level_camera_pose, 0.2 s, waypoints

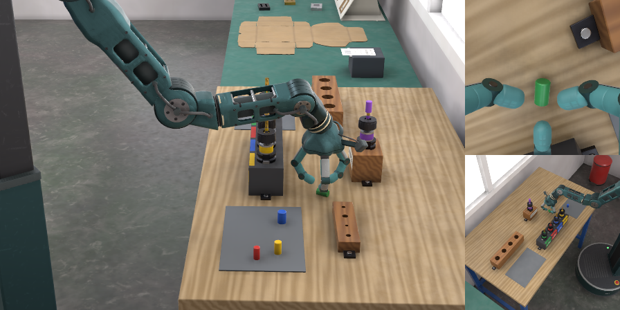R 197 825 1590, 0 100 0, -85 0 -52, 35, tips 0 -28 136, 22 12 136, -21 12 136. Base. Camera 849, 0 42 91, 100 1 0
R549706647500600500415500448035t500500500i500500500m500500500 B500500500

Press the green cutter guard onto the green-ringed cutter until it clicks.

R550705647500600500433500426032t500504500i500500501m499500500
